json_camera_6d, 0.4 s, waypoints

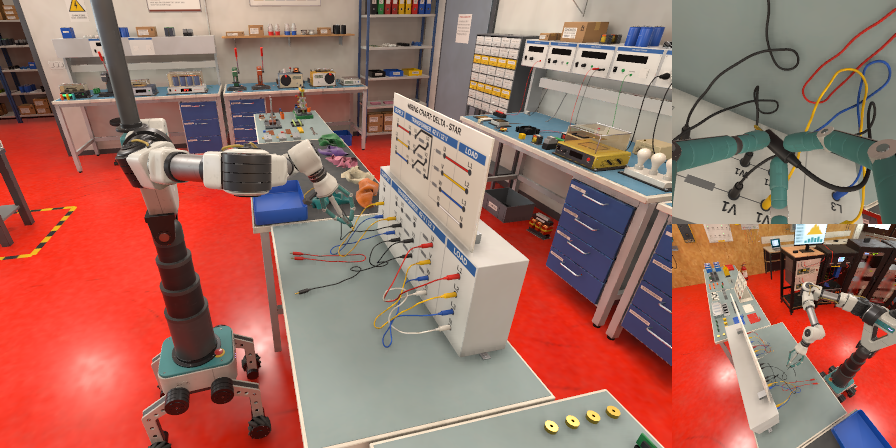R 42 -12 1316, 47 68 57, -17 -56 81, 15, tips 0 -21 199, 10 1 196, -10 1 196. Base. Camera 1619, -1 -88 -48
{"arm": {"position": [0.042, -0.012, 1.316], "rotation": [-0.865, 0.481, 0.143, -0.175, -0.557, 0.812], "gripper": 0.015, "thumb": [0.000, -0.021, 0.199], "index": [0.010, 0.001, 0.196], "middle": [-0.010, 0.001, 0.196]}, "base": [0.000, 0.000, 0.000]}

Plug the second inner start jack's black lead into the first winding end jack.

{"arm": {"position": [0.100, -0.006, 1.259], "rotation": [-0.399, 0.761, -0.512, -0.725, 0.080, 0.684], "gripper": 0.011, "thumb": [0.000, -0.020, 0.199], "index": [-0.008, -0.001, 0.190], "middle": [0.007, -0.001, 0.190]}, "base": [0.000, 0.000, 0.000]}
